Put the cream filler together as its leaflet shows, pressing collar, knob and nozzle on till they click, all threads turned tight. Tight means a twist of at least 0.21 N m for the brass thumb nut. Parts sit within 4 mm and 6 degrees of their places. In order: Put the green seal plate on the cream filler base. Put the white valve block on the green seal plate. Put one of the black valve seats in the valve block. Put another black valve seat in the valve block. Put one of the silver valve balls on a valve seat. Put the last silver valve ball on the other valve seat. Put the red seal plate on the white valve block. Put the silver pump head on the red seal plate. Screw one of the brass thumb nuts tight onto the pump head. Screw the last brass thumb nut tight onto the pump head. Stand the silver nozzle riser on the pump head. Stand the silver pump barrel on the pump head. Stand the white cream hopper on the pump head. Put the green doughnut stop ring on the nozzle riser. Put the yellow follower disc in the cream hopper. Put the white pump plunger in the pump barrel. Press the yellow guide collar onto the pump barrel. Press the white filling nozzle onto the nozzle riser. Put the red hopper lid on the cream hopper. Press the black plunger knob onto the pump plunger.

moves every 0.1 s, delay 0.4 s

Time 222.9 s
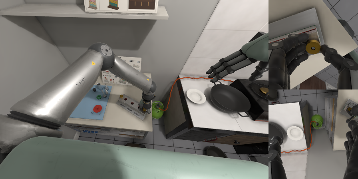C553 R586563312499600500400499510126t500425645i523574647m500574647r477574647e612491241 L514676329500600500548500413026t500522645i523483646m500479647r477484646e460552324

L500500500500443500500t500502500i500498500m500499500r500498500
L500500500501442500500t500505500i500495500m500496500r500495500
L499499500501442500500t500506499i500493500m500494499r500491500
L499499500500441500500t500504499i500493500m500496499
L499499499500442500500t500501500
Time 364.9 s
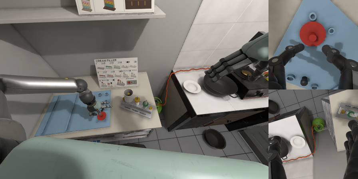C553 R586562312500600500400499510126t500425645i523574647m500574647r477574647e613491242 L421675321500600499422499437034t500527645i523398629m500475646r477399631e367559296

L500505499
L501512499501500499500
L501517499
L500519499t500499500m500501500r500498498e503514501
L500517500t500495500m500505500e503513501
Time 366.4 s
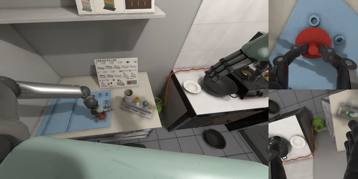C553 R586562313499600500400499510126t500425645i523574647m500574647r477574647e613491242 L422688321501600500422501437016t500518645i523400631m500485646r477403634e369567297

L500490499t500496499i500507504m500507498
L501479499i500507504r500498499
L501467500t500495498m500508497
L500458499i500505503
L500455498t500494498i500505503m500509497
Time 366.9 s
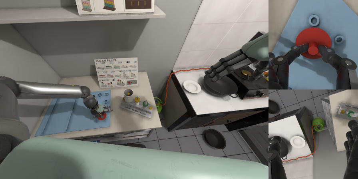C553 R586562313499600500400499510126t500425645i523574647m500574647r477574647e613491242 L421687321501600500422500437015t500517645i523410638m500484646r477413641e369567297

L500454499t500493498i500505503m500511496e494478494
L503454501500499501500t500492497i500504502m500513495
L507455503500498501500t500491496m500515494r500501500
L516458507500496500500t500489496i500502501m500517493
L527464512499494500500t500488495m500518492r500502501
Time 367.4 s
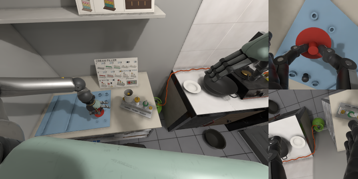C553 R586562312499600500400499510126t500425645i523574647m500574647r477574647e613491242 L422667321501600500422501437016t500518645i523418643m500484646r477410640e365559292

L538473518499491501500r500505503e533477537
L545481522500489501500t500493497i500501500m500512495r500506503e540477541
L547486523500488500500t500494498m500510496e544484537
L549488522500488500500t500493497m500513495r500503502e546483534
L549489523500488500500t500494498m500511496r500504502e549484531
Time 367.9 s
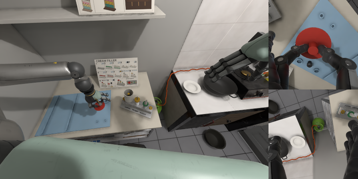C553 R587562313500600500400500510126t500425645i523574647m500574647r477574647e613491242 L431645326501600500428501431015t500517644i523422645m500485646r477412640e367550295

L548489523500488500500t500492497m500513495r500503501e547489526
L548489523500488500500t500493498m500511496r500501500e549490522
L548489523500488500500t500495499m500509497r500501500e551487518
L543490521501489500500i500499500m500508497e547492514
L535493517501491500500t500494498m500510497e538499510
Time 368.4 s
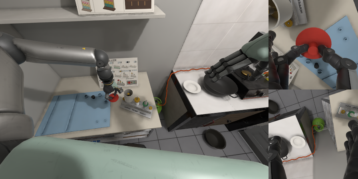C553 R586563312500600500400500510126t500425645i523574647m500574647r477574647e612491242 L457639339499600500445500416015t500517644i523423645m500485646r477420644e390539315

L523502510500494499500t500495498i500499500m500508497e526505507
L510509504500497499500i500499500r500499500
L501507501i500499499
Lr500499499
hold
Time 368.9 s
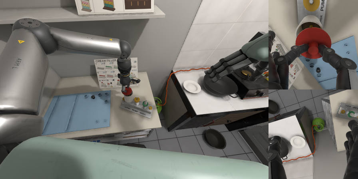C553 R586563312499600500400499510126t500425645i523574647m500574647r477574647e612491241 L480634351499600500463499407016t500518645i523422645m500485646r477422645e415534324

hold
L500500499501500500500
L499502499501500499500
L498503498501500499500
L497504498502500499500
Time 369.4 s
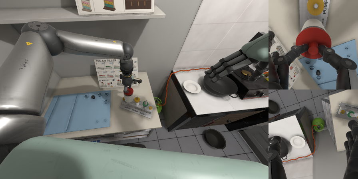C553 R586563312499600500400499510126t500425645i523574647m500574647r477574647e613491241 L482637351500600500464499407016t500518645i523421644m500484646r477421644e419537325

L497504498
L497503498501500499500
L499503499
L499503499
L499502499
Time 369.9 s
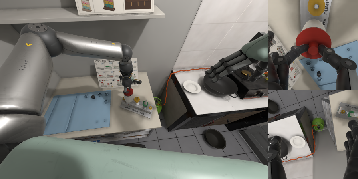C553 R586563312499600500400499510126t500425645i523574647m500574647r477574647e612491241 L481639351501600502464502407016t500518645i523421644m500484646r477420644e417538325

L499502499
L499503499
L499503499
L499502499
hold
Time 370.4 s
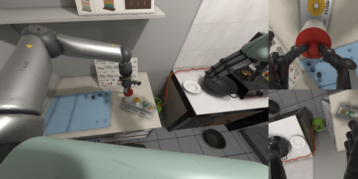C553 R586563312499600500400499510126t500425645i523574647m500574647r477574647e612491241 L481641351501600502464503407016t500518645i523421644m500484646r477420644e416539325

L499501499t500494498m500509497
Lt500492497i500501501m500511495r500501501
Lt500491497m500513495
L499499499t500490496m500515494
Li500501501r500501501
hold
Lr500501500
Lt500492497i500501500m500513495r500501500
L499500499t500497499m500506498
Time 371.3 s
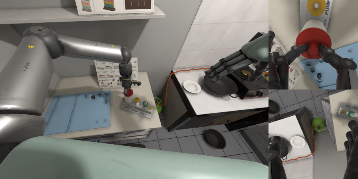C553 R586563312499600500400499510126t500425645i523574647m500574647r477574647e612491242 L481642351501600502464503407015t500517644i523421645m500485646r477421645e417540325

L499501499t500501500i500499500m500499500r500499500
hold
Lt500501500
Lt500501500m500499500
Lt500502500m500498500
Lt500505500m500496500
Lt500505500
Lt500505500m500498500
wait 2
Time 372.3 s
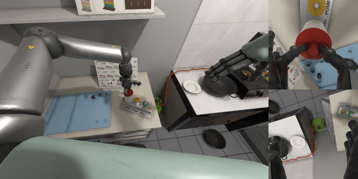C553 R586563312499600500400499510126t500425645i523574647m500574647r477574647e612491242 L481642351501600502464503407019t500519644i523421645m500482646r477421645e417540325

hold
hold
hold
hold
Lt500500501
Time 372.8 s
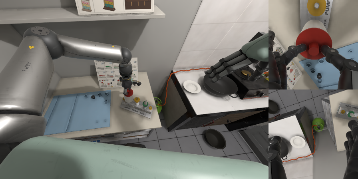C553 R586563312499600500400499510126t500425645i523574647m500574647r477574647e612491242 L481642351501600502464503407028t500524644i523421645m500479646r477421645e417540325

L498492499
L497483499t500499501
L486480501t500499500i500491494m500499500r500490495
L472483504500501500500t500501500i500485490m500498500r500486492
L461496506499502500500t500504500i500483489m500494500r500486492
L455512508t500508500i500488492m500491500r500489492e473505492
L452522508499502500500t500509500i500492494m500491500r500490493e472508491
L452523509500502500500i500494495r500492493e472510490
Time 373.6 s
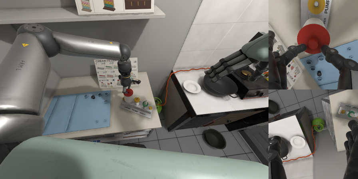C553 R586563312499600500400499510126t500425645i523574647m500574647r477574647e612491241 L478637352501600503464503407027t500524645i523419644m500479646r477419644e413537324

L453523508500502500500e474512490
L452523508500502501500r500497497e476513490
L451523508500502501500i500498499e479511490
L453522508500502500500e483511491
L453523508500502500500e484510491
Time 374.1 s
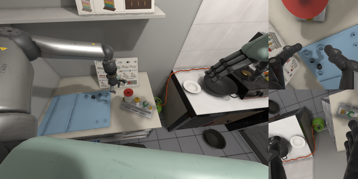C553 R586563312499600500400499510126t500425645i523574647m500574647r477574647e613492242 L458642356502600501461502408044t500531645i523401632m500470646r477401632e398539319

L453523508500502500500e484515491
L453522509r500496496e485520491
L451523508500501501500
L452523508500502501500
L453522509500502500500e495519497
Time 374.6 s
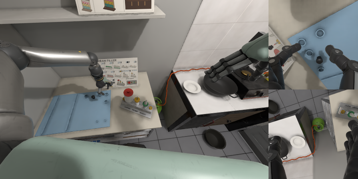C553 R586563312499600500400499510126t500425645i523574647m500574647r477574647e613492242 L431655361501600501458501409048t500534645i523397629m500468646r477400632e386545313

L457521507500502500500e497520498
L463520506
L475518504501501501500
L488516501
L497510500
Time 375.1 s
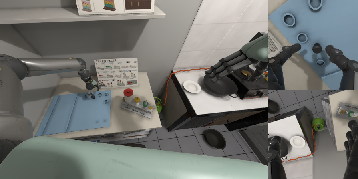C553 R586563312499600500400499510126t500425645i523574647m500574647r477574647e613492242 L402669367501600499454500411048t500534645i523397629m500468646r477400632e380555309

hold
hold
hold
L500505499
L500511499
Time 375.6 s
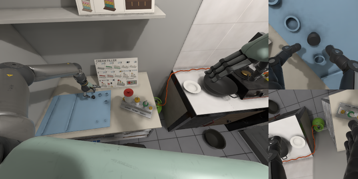C553 R586563312499600500400499510126t500425645i523574647m500574647r477574647e613492241 L391679368500600499453499412048t500534645i523397629m500468646r477400632e381562309

L500516499500501500500
L500517499t500498500m500501500r500497497
L501516499t500495500m500505500
L501511498t500491500m500508500
L500505498t500489500m500511500
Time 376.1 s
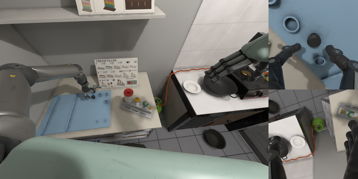C553 R586563312500600500400499510126t500425645i523574647m500574647r477574647e613492242 L391681369500600500453500412048t500534645i523397629m500468646r477400632e382563309

Lt500494500m500504500
Lt500495499i500502501m500506499r500497498
Lt500492497i500504504m500513496r500501500
Lt500488496i500506505m500520493r500504503
Li500506505r500506505
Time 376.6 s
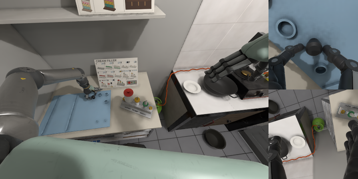C553 R586563312500600500400499510126t500425645i523574647m500574647r477574647e613492241 L391689368500600500452500412034t500527645i523397629m500475646r477401632e384568310

Lt500487496i500506505m500519493r500506505
Li500506505r500507505
L501498499i500507505r500506504
L501490499i500505503r500506504
L501480499i500503502r500506504
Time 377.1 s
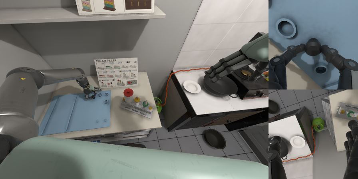C553 R586563312499600500400499510126t500425645i523574647m500574647r477574647e613492242 L390689369500600500452500412028t500524645i523403634m500478646r477403634e384568310

L502469498i500504502
L504461497
L512458496
L521458494500501500500i500504502r500499499
L532464492i500505502
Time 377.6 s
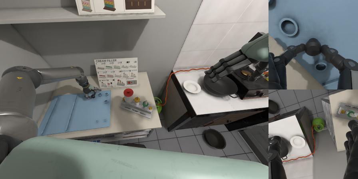C553 R586563312499600500400499510126t500425645i523574647m500574647r477574647e613492241 L391685369500600500452500412028t500524645i523411640m500478646r477413641e383566309

L539470491499501500500r500500499
L544476490499502500500i500504502r500502501
L547479489i500503501r500504502
L547479488500501500500r500505502e515487511
L547480487500502500500
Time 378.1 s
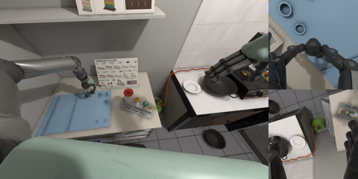C553 R586563312500600500400499510126t500425645i523574647m500574647r477574647e613492242 L400664367500600501451501413028t500524645i523417643m500478646r477415642e377555306

L547480488r500503501
L547480488500502500500
L547479489
L548479489499502499500e527484515
L547480488e531481515
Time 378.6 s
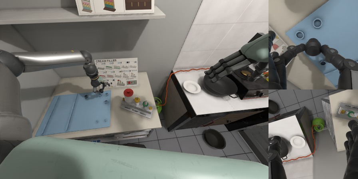C553 R586563312500600500400499510126t500425645i523574647m500574647r477574647e613492242 L425652361500600500449500414028t500524645i523422645m500478646r477420644e382549310

L547479488500502500500e535477514
L547480488e536482513
L547480488500501500500e534486511
L547479488500502500500e539480509
L547479489e541480507
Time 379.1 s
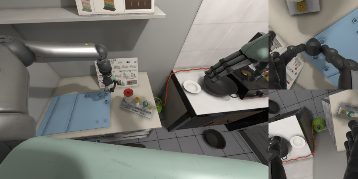C553 R586563312500600500400499510126t500425645i523574647m500574647r477574647e613492242 L452641355500600500446500416028t500524645i523422645m500478646r477421644e394542317

L546481489500502499500e540488506
L545486489e538494505
L541499489500501500500
L534513491500501500500
L520526494
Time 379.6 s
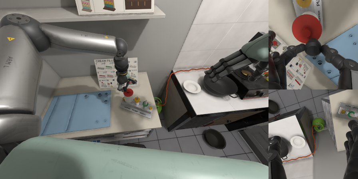C553 R586563312500600500400499510126t500425645i523574647m500574647r477574647e613491242 L478630350500600500444500417028t500524645i523422645m500478646r477421644e414531323

L509533497500501499500
L501529499
L499520499
L499509498
L499503498
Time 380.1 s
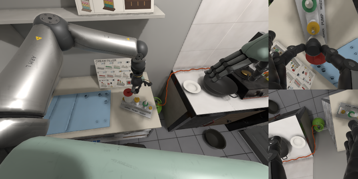C553 R586563312499600500400499510126t500425645i523574647m500574647r477574647e612491242 L498633345499600500442500419028t500524645i523422645m500478646r477421644e431533326

hold
hold
hold
hold
L498499499
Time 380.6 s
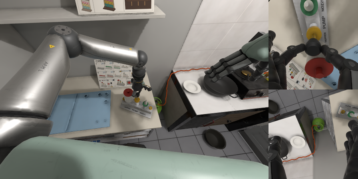C553 R586563312499600500400499510126t500425645i523574647m500574647r477574647e612491241 L499643345500600500441500419028t500524645i523422645m500478646r477421644e434540327

L497499499
Le501498500
hold
hold
hold
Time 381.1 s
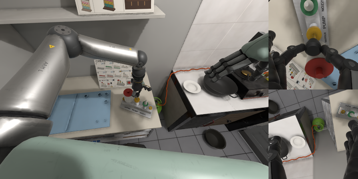C553 R586563312499600500400499510126t500425645i523574647m500574647r477574647e612491241 L499643345500600500441500419028t500524645i523422645m500478646r477421644e433540327

L499500499
L499502498
L499503498
L499503498
L499503498
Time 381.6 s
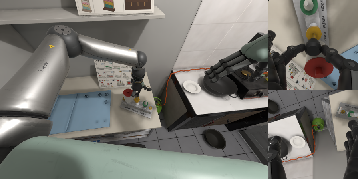C553 R586563312499600500400499510126t500425645i523574647m500574647r477574647e612492242 L498643345500600500441500419028t500524645i523422645m500478646r477421644e433539327

L499504498
L500503499
L499503499
L499503499
L499502499
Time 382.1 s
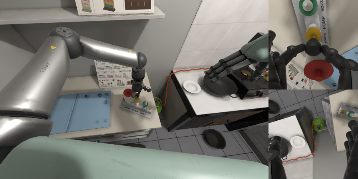C553 R586563312499600500400499510126t500425645i523574647m500574647r477574647e612492242 L498645345500600500441500419028t500524645i523422645m500478646r477421644e433541327

L499503499
L499504499
L499504499
L498504499
L498503499
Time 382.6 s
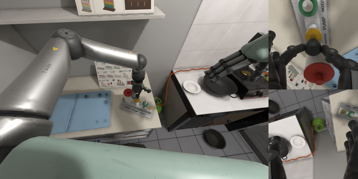C553 R586563312499600500400499510126t500425645i523574647m500574647r477574647e612492242 L499647345500600500441500419028t500524645i523422645m500478646r477421644e434542327

L499502499
hold
L499499499
hold
hold
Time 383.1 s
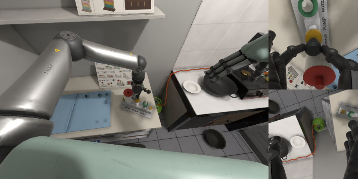C553 R586563312499600500400499510126t500425645i523574647m500574647r477574647e612492242 L499649345500600500441500419028t500524645i523422645m500478646r477421644e434544328

hold
hold
hold
Lt500490497m500515495
Lt500496499m500506498
Lt500501500m500500501
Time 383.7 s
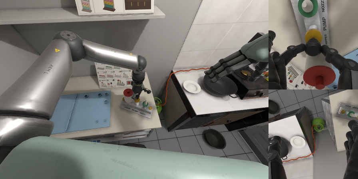C553 R586563312499600500400499510126t500425645i523574647m500574647r477574647e612492242 L499649345500600500441500419028t500524645i523422645m500478646r477421644e434544328

Lm500499500
Lt500501500
Lt500501500
Lt500503500i500498499m500498500r500498499
Lt500504500m500496500
Lm500497500
Li500490495r500490494
Li500484491m500499500r500487492
L498494499r500487492
L498488499t500499500i500485489m500501500r500485489
L499488499t500495500m500504500r500489492
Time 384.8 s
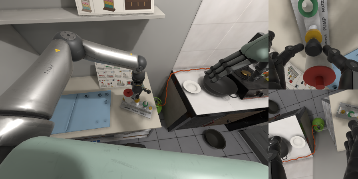C553 R586563312499600500400499510126t500425645i523574647m500574647r477574647e612492242 L499649345500600500441500419038t500529645i523421644m500473646r477420644e434544328

L500491499
L499493499t500495500m500504500
L499494500t500495500m500504500
Lt500495500m500504500
Lt500495500m500504500
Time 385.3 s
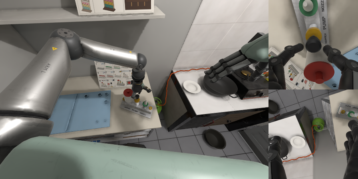C553 R586563312499600500400499510126t500425645i523574647m500574647r477574647e612492242 L498646345500600500441500419037t500528645i523400631m500474646r477400631e433542327

L499501499t500495500m500504500
L499503499t500495500m500504500
L499504499t500495500m500504500
L499504499t500495500m500504500
L498505499t500496500m500504500
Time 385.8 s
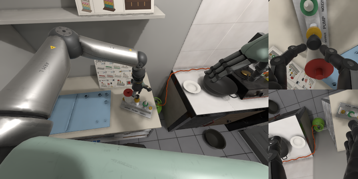C553 R586563312499600500400499510126t500425645i523574647m500574647r477574647e612492242 L499644345500600500441500419024t500521645i523398629m500480646r477397629e433541327

L498506499t500496500m500499500
L498508499t500495500
L499510499
L499510500t500498499m500505499
Lt500496498i500503503m500511497r500504503
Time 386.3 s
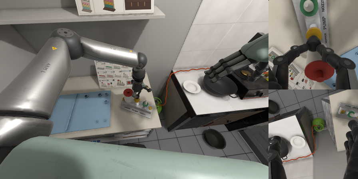C553 R586563312499600500400499510126t500425645i523574647m500574647r477574647e613492242 L499645345500600500441500419014t500516645i523398629m500484646r477397629e434542328

Li500504504r500505504
Lt500496499i500506505
Li500504503m500510498r500503503
hold
L497508498t500496499i500501501m500508498r500503502
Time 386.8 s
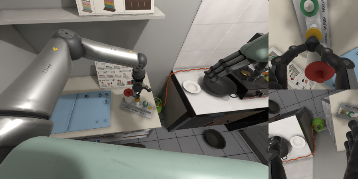C553 R586563313499600501400499510126t500425645i523574647m500574647r477574647e613492243 L499646346500600501441501419015t500514644i523398630m500481646r477398630e434542328

L497503498t500499500i500500501m500503500r500501500
L498496499t500501500i500499500m500499500r500498498
L500489499
L502483496m500498500
L509478489t500505500i500497498r500498498e507486498
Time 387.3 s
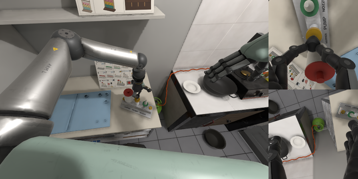C553 R586563313499600501400499510126t500425645i523574647m500574647r477574647e613492243 L499646346500600501441501419015t500514644i523403634m500482646r477404634e434542328

L517475482i500496497r500497498e515484497
L524475476t500508501i500496497m500496501r500497498
L530475473t500510501i500497497m500492501r500497498
L530477474t500512500m500490500e528485494
L527478476t500513500i500497497m500489500e527478491
